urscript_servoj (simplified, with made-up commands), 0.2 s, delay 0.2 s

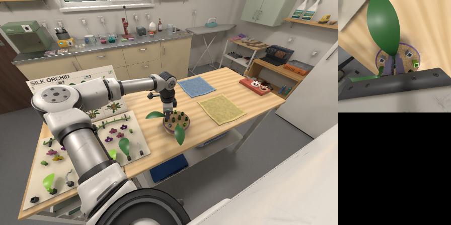R joints -23 106 99 106 76 77 -147, 666 -239 95, -1 0 -100, 92 -39 0, 7. Torso joints 664. Base. Camera 242 -36 607, 62 -31 -72, -45 -89 0
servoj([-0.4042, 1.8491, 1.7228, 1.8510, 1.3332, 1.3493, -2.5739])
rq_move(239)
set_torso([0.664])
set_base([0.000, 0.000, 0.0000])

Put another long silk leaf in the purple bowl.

servoj([-0.4013, 1.8432, 1.7322, 1.8515, 1.3421, 1.3425, -2.5768])
rq_move(200)
set_base([0.000, 0.000, 0.0001])
